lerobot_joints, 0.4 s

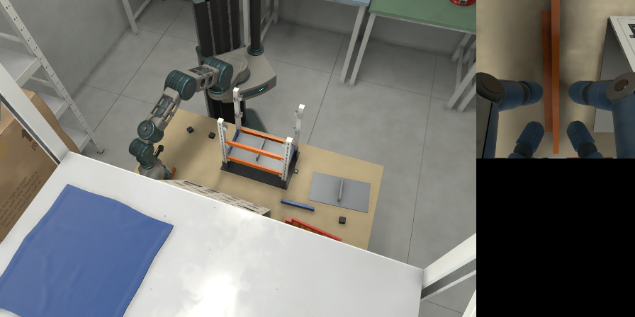R joints 46 7 53 63 0 65 -56, 478 -522 98, 0 0 -100, 100 5 0, 42, tips 0 -31 158, 31 0 158, 0 30 158, -31 0 157. Torso joints 589. Base. Camera 1327 -415 1481, -51 16 -85, 36 93 -4
{"j1.pos": 46.2, "j2.pos": 6.9, "j3.pos": 52.7, "j4.pos": 62.7, "j5.pos": -0.3, "j6.pos": 64.6, "j7.pos": -55.6, "grip.pos": 26, "thumb_x.pos": 0.0, "thumb_y.pos": -30.7, "thumb_z.pos": 157.7, "index_x.pos": 30.9, "index_y.pos": 0.0, "index_z.pos": 157.5, "middle_x.pos": 0.0, "middle_y.pos": 30.4, "middle_z.pos": 157.7, "ring_x.pos": -30.8, "ring_y.pos": 0.0, "ring_z.pos": 157.2, "t1.pos": 588.7, "forward.pos": 0.0, "left.pos": 0.0, "turn_left.pos": 0.0}

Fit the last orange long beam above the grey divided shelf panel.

{"j1.pos": 46.0, "j2.pos": 7.1, "j3.pos": 56.3, "j4.pos": 63.7, "j5.pos": -0.3, "j6.pos": 60.1, "j7.pos": -55.6, "grip.pos": 26, "thumb_x.pos": 0.0, "thumb_y.pos": -31.4, "thumb_z.pos": 157.4, "index_x.pos": 30.9, "index_y.pos": 0.0, "index_z.pos": 157.8, "middle_x.pos": 0.0, "middle_y.pos": 31.1, "middle_z.pos": 157.7, "ring_x.pos": -30.7, "ring_y.pos": 0.0, "ring_z.pos": 157.2, "t1.pos": 588.6, "forward.pos": 0.0, "left.pos": 0.0, "turn_left.pos": 0.0}
